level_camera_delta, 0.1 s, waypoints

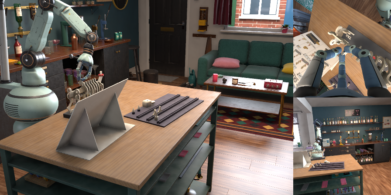R -392 462 1733, -24 84 -49, 37 54 75, 9, tips 0 -10 147, 13 7 147, -12 6 147. Base. Camera 683, 0 32 95, 100 0 0

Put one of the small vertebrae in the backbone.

R501515500496500503491t500500500i491499497m508499497 B501500500
